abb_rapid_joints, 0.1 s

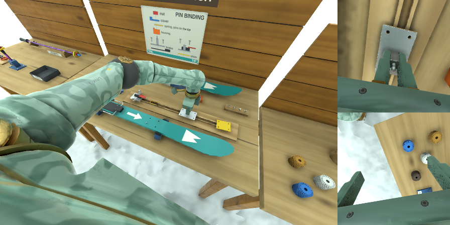R joints 129 68 -125 105 -110 102 -87, 432 -389 257, -1 0 -100, 100 -3 -1, 110. L joints 83 18 -104 59 113 -82 -19, 563 152 43, -1 0 -100, 100 8 -1, 13. Torso joints 385. Base. Head 28 51. Camera 118 36 577, 56 30 -77, 47 -88 0
T_ROB_R: MoveAbsJ [128.5,67.6,-124.5,104.9,-110.4,102.0,-87.2], vmax, fine, tool0;
T_ROB_R: g_MoveTo 110.0;
T_ROB_L: MoveAbsJ [83.1,18.1,-104.2,59.2,113.3,-82.5,-19.0], vmax, fine, tool0;
T_ROB_L: g_MoveTo 13.2;
Set_torso [385.1];
Set_base [0.0,0.0,0.0];
Set_head [28.1,50.5];

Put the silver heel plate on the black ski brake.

T_ROB_R: MoveAbsJ [128.6,67.7,-124.5,105.1,-110.4,102.0,-87.1], vmax, fine, tool0;
T_ROB_L: MoveAbsJ [85.2,21.2,-103.9,63.5,114.3,-84.3,-17.5], vmax, fine, tool0;
T_ROB_L: g_MoveTo 6.9;
